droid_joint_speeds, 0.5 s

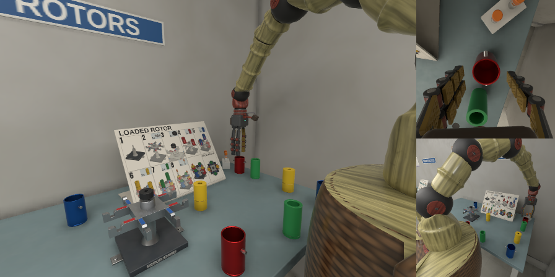R joints 8 42 23 65 0 50 -39, 743 -104 118, 0 0 -100, 50 -86 0, 70. Torso joints 280. Base. Camera -45 396 349, 91 -38 -18, -39 -92 -2

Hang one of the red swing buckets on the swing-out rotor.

[0.00, 0.07, 0.02, -0.02, -0.01, -0.07, 0.01, 0.66, 0.000, 0.000, 0.000, 0.000]
